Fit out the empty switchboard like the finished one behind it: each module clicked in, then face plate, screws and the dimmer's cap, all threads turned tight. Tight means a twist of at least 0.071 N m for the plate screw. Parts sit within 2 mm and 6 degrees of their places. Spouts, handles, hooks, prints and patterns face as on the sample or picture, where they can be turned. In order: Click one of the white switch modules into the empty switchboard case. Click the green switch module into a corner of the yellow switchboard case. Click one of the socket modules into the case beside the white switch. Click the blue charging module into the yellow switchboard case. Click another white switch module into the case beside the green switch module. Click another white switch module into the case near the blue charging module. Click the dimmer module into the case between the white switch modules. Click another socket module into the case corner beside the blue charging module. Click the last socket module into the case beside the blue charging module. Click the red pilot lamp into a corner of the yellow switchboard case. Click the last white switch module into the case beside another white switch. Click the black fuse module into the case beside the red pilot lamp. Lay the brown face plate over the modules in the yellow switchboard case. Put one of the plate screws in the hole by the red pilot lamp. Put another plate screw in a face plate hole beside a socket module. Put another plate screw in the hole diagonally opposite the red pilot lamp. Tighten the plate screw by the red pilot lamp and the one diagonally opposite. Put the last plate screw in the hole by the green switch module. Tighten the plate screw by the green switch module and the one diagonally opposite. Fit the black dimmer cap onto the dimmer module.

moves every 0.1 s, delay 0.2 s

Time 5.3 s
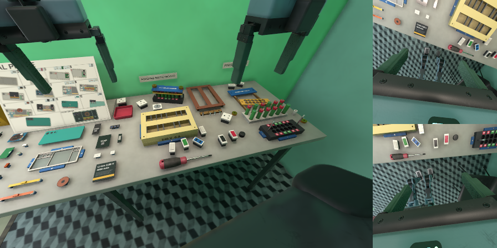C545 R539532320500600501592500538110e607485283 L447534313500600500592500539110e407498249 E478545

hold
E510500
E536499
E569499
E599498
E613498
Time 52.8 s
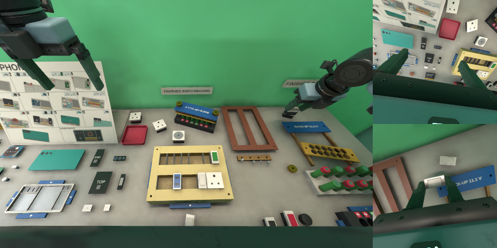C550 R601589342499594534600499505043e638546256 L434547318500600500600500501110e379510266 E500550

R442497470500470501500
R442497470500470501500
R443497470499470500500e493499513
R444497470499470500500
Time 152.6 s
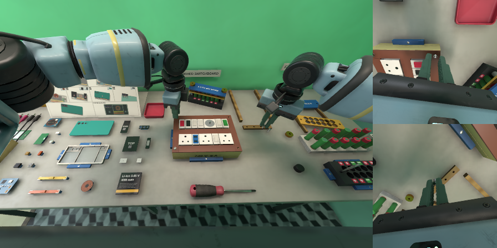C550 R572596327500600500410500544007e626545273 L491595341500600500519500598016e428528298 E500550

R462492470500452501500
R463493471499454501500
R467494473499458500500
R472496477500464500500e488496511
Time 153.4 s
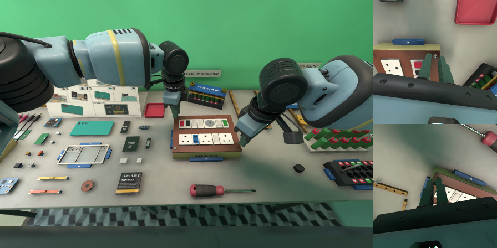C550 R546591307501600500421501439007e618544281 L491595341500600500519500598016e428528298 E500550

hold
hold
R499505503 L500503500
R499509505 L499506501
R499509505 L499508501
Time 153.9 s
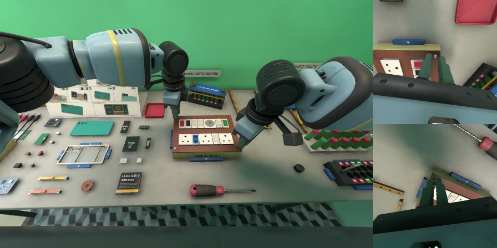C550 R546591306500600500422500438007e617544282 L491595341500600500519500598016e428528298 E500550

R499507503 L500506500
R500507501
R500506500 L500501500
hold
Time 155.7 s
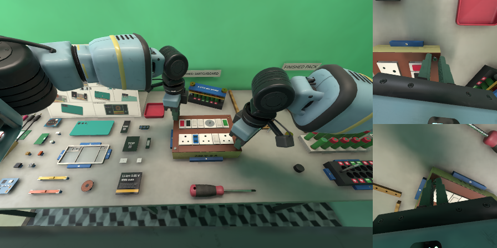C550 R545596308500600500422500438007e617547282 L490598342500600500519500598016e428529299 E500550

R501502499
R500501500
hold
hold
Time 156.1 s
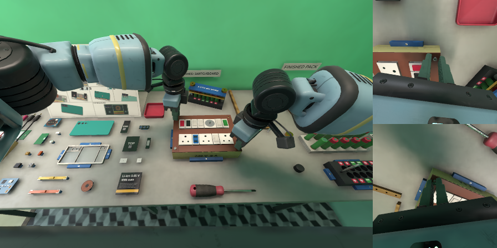C550 R546596308500600500422500438007e617547281 L490598342500600500519500598016e428529299 E500550

R500504500
R500507500
hold
hold
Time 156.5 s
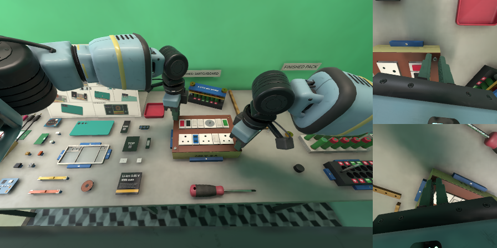C550 R545598308500600500422500438008e617548281 L490598342500600500519500598016e428529299 E500550

L500500500500499500484
hold
L500500500500500500500
hold
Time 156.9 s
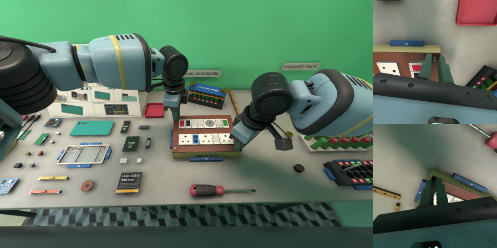C550 R545598308500600500422500438007e617548281 L490598342500600500518500598008e428529299 E500550

R500501500500504499500 L500500500500504500500
R500501500500525499500 L500500500500524500500
R500502500500547500500e500499500 L500500500500545500500e499503500
R500502500501557500500 L500500500500555500500
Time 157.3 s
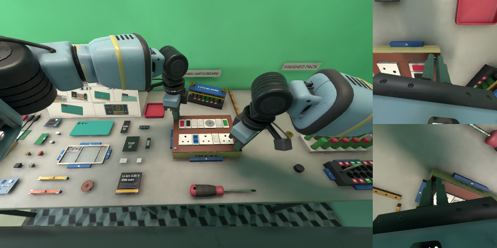C550 R545598308500600500413500451007e617548281 L490598342500600500532500595007e428530299 E500550

R500502500501560500500 L500500500500557500500
R500502500500560500500 L500500500500557500500e498503500
R500502500500560500500e500501500 L500500500499557500500
R501502500500560500500 L500500500499558500500
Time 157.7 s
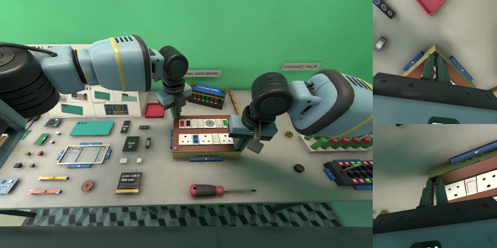C550 R545598308500600500406500534007e617548281 L490598342500600500592500540007e427532299 E500550

R501502500500560500500 L500500500500557500500
R501502500500560500500e500501500 L500500500500557500500e499503499
R501502500500560500500 L500500500500557500500
R501502500500561500500 L501500500500558500500
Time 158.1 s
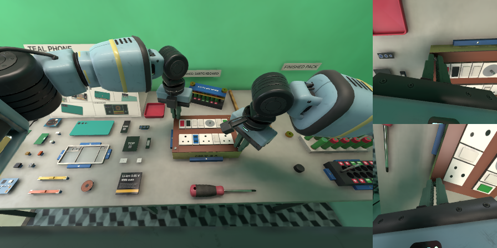C550 R545598308500600500467500594007e617549281 L490598342500600500590500457007e427533299 E500550

R500502500500561500500 L501500500499558500500e500504500
R500502500500560500500 L501500500499557500500
R500502500500560500500e500500500 L501500500500557500500e500501500
R500502499500560500500 L501500500500558499500
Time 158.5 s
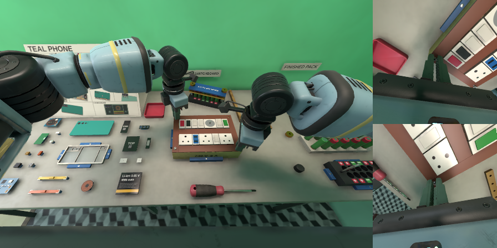C550 R545598308500600500553500585007e617550281 L490598342500600500526500404007e427535299 E500550

R500502499500557500500 L501500500500557499500e499501500
R500502499500545500500 L501500500500557500500
R500502500500531500500 L501500500500557500500
R500502500500519500500 L501500500500557500500e500502500
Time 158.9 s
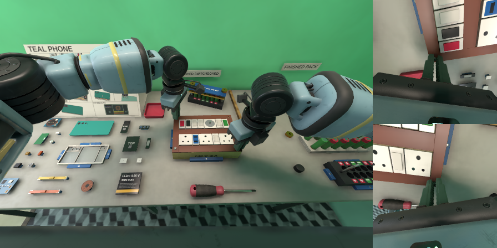C550 R546598308500600500598500521007e617550281 L490598342500600500444500417007e427536299 E500550

R500502500500512500500 L501500500500555500500
R500502500500506500500 L501500500499544500500
L501500500499530500500
L500500500500519499500
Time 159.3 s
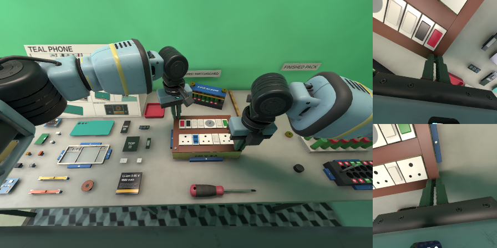C550 R546598308500600500600500501007e617551281 L490598342500600500402500479007e427538299 E500550

L500500500500511499500
L500500500500505500500
L501500500500502500500
hold
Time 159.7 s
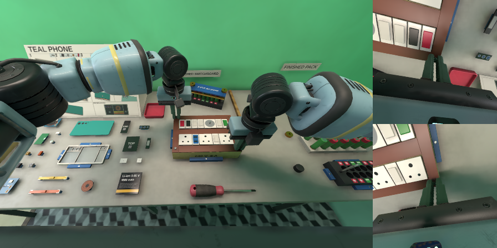C550 R545598308500600500600500501007e617551281 L490598342500600500400500499007e426538299 E500550

hold
R500502500500500500510 L500500500500500500510
R500502500500500500508 L500500500500500500509
R500501500 L500501500
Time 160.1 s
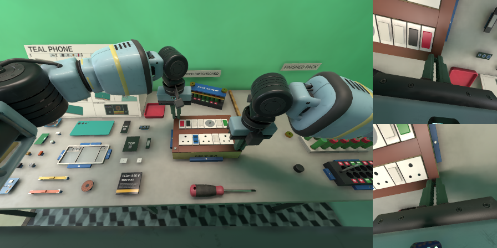C550 R546599308500600500600500501016e617551281 L490598342500600500400500500016e426538299 E500550

hold
R500498500500495500500 L500499500500494500500e500497500
R500495500500486500500 L500497500500485500500
R500495500500471500500e499494501 L500496500500472500500
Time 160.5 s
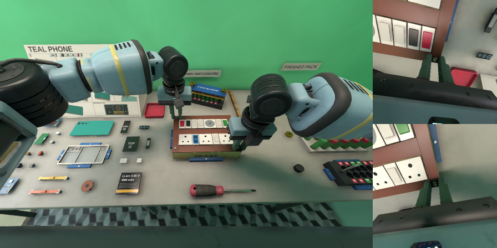C550 R545598308500600500600500504015e617551281 L490598342500600500400500496016e426538299 E500550

R500497500500456500500e500494500 L500497500500457500500
R500499500499446500500 L500500500500447500500
R500501500499443500500 L500501500500444500500e501495500
R500500500500442500500 L500500500500444500500
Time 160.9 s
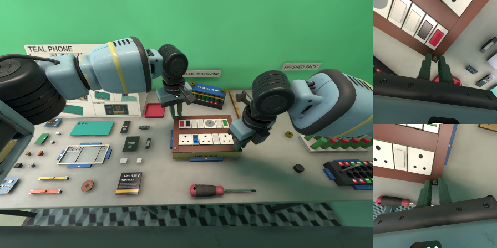C550 R545597308500600500581500559015e617550281 L490597342500600500419500442016e426537299 E500550

R500500500500442500500e501498500 L500499500500444500500
R500500500500443500500 L500500500500444500500
R500500500500443500500 L500500500500444500500e501496500
R500500500500443500500 L500500500500444500500
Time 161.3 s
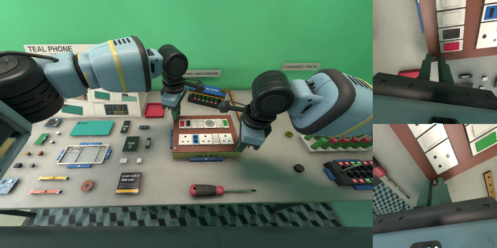C550 R545597308500600500508500600015e617549281 L490597342500600500489500401016e426535299 E500550

R500500500500442500500e501495500 L500500500500444500500
R500500500500443500500 L500500500500444500500
R500500500500443500500 L500500500500444500500e502495500
R500500500500442500500 L500500500500444500500
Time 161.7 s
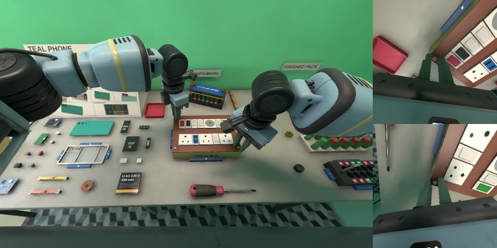C550 R545597308500600500430500572015e617548281 L490597342500600500566500425016e427534299 E500550

R500500500500443500500 L500500500500444500500
R500500500500443500500 L500501500500444500500e502496500
R500500500500443500500 L500500500500444500500
R500500500500443500500 L500499500500444500500e500495499
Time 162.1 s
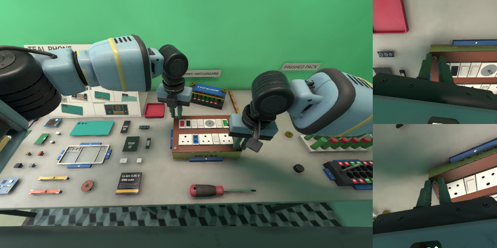C550 R545597308500600500400500494015e617548281 L490598342500600500600500500016e427532299 E500550

R500500500499443500500 L499500500500444500500
R500501500499450500500e501496500 L500500500500444500500e500494500
R500503500500463500500 L500501500500444500500
R500503500500479500500 L500501500500452500500
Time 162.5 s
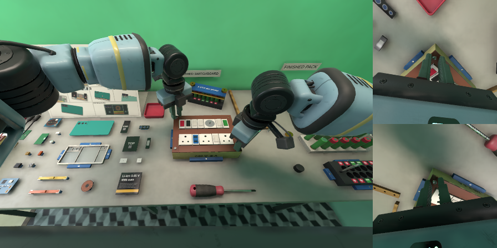C550 R545597308500600500436500423015e617547282 L490597342500600500567500574016e428530299 E500550

R500502500500491500500 L500503500500464500500e502497500
L500504500500478500500
hold
L500501500500498500500
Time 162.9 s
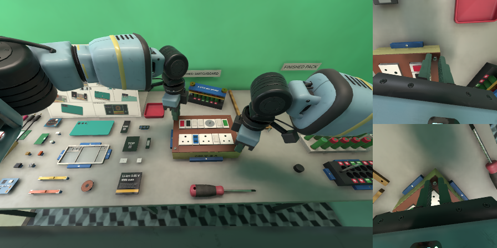C550 R545598308500600500453500412015e617547282 L490598342500600500518500598016e428529299 E500550

hold
hold
R500500500500500500485 L500500500500501500484
hold
